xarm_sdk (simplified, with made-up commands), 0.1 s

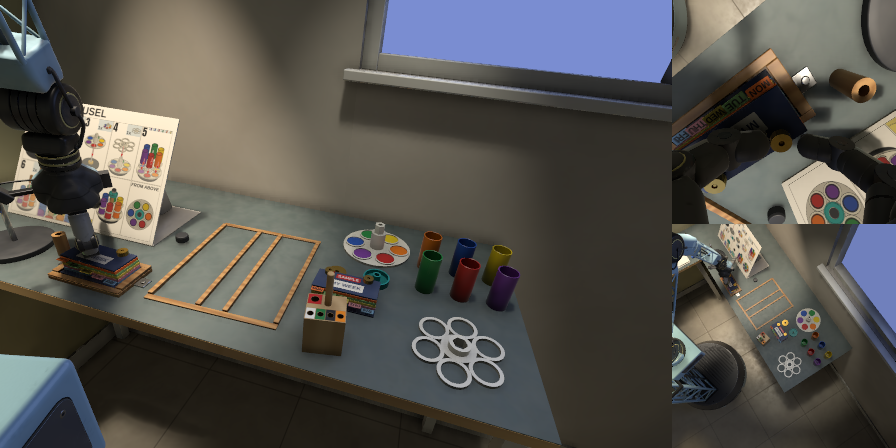R 647 234 855, 13 7 -99, 78 61 15, 24, tips 0 -25 158, 30 124 157, 0 22 160, -30 122 159. Camera 55 -239 1268, 88 -4 -48, 1 -100 9
arm.set_servo_cartesian([646.7, 234.4, 855.4, 171.3, 1.3, 127.6])
arm.set_gripper_position(133)
arm.move_thumb(0.0, -25.1, 157.6)
arm.move_index(30.3, 124.5, 156.9)
arm.move_middle(0.0, 22.1, 159.8)
arm.move_ring(-30.3, 122.2, 159.3)

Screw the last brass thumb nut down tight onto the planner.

arm.set_servo_cartesian([645.9, 234.4, 853.8, 174.1, 0.7, 153.0])
arm.set_gripper_position(134)
arm.move_thumb(0.0, -25.2, 157.5)
arm.move_index(30.3, 124.4, 157.0)
arm.move_middle(0.0, 21.5, 159.7)
arm.move_ring(-30.3, 125.5, 156.0)
